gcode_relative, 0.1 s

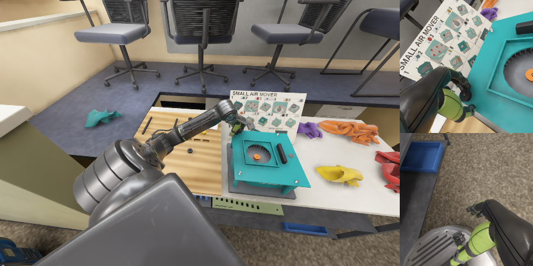R 141 -258 501, 16 70 -70, 54 -65 -53, 96, tips 15 -12 123, 21 106 124, 4 106 125, -13 107 122, -28 104 102. L 522 315 915, 1 0 -100, -100 -9 -1, 36, tips 14 -23 124, 23 -73 125, 6 -76 126, -10 -41 65, -21 -39 59. Base. Head 50 47. Camera 72 65 1425, 44 53 -73, 77 -64 0

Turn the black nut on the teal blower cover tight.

T1 G91 G1 X0.0 Y-0.5 Z-0.3
T2 G91 G1 X0.0 Y-0.8 Z0.3 A0.0 B0.0 C0.0 S32.4
T2 M100 (thumb) 1.5 0.0 0.5
